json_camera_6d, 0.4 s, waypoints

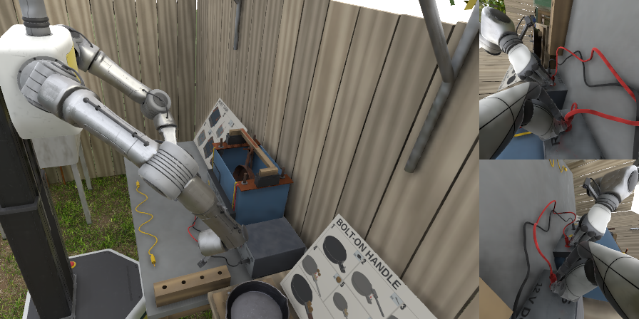R -11 304 1146, 59 52 62, -37 -52 77, 0, tips 17 40 134, 18 61 136, 7 49 68, -11 46 60. L -66 223 1258, 60 45 66, -44 -50 74, 0, tips 17 -44 134, 18 -54 134, 7 -48 68, -11 -46 61. Base. Camera 918, 9 -85 -52
{"right": {"position": [-0.011, 0.304, 1.146], "rotation": [-0.722, 0.683, 0.113, -0.368, -0.517, 0.773], "gripper": 0.000, "thumb": [0.017, 0.040, 0.134], "index": [0.018, 0.061, 0.136], "middle": [0.007, 0.049, 0.068], "ring": [-0.011, 0.046, 0.060]}, "left": {"position": [-0.066, 0.223, 1.258], "rotation": [-0.662, 0.742, 0.104, -0.445, -0.500, 0.743], "gripper": 0.000, "thumb": [0.017, -0.044, 0.134], "index": [0.018, -0.054, 0.134], "middle": [0.007, -0.048, 0.068], "ring": [-0.011, -0.046, 0.061]}, "base": [0.000, 0.000, 0.000]}

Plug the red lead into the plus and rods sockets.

{"right": {"position": [-0.002, 0.305, 1.151], "rotation": [-0.719, 0.685, 0.116, -0.367, -0.517, 0.773], "gripper": 0.000, "thumb": [0.022, 0.081, 0.113], "index": [0.026, 0.021, 0.111], "middle": [0.007, 0.049, 0.068], "ring": [-0.011, 0.046, 0.060]}, "left": {"position": [-0.070, 0.223, 1.261], "rotation": [-0.708, 0.697, 0.115, -0.381, -0.514, 0.769], "gripper": 0.013, "thumb": [0.015, -0.028, 0.134], "index": [0.016, -0.071, 0.135], "middle": [0.007, -0.048, 0.079], "ring": [-0.011, -0.044, 0.071]}, "base": [0.000, 0.000, 0.000]}
